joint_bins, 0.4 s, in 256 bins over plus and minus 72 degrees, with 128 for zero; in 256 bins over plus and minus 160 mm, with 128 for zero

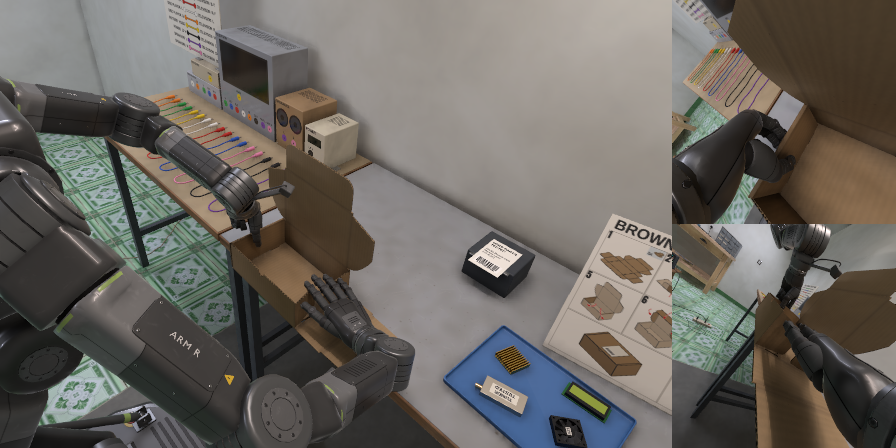R joints 26 47 -45 62 137 -65 -111, 428 -249 798, 14 52 -84, 18 82 54, 30, tips 55 104 75, 27 144 96, 5 153 103, -18 145 98, -40 123 85. L joints 66 9 -96 87 42 -101 140, 449 28 853, 4 -14 -99, -54 -84 9, 10, tips 16 -34 123, 23 -63 124, 6 -53 125, -10 -42 60, -21 -41 54. Torso joints 364. Base. Camera -13 -678 1555, 57 55 -61, 72 -69 6

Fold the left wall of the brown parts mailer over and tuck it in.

128 128 128 128 128 128 128 72 128 128 128 128 129 127 128 128 128 128 128 128 128 128 128 128 125 125 127 125 125 129 0 128 136 131 128 127 128 129 121 131 129 128 128 128 128 127 128 128 128 128
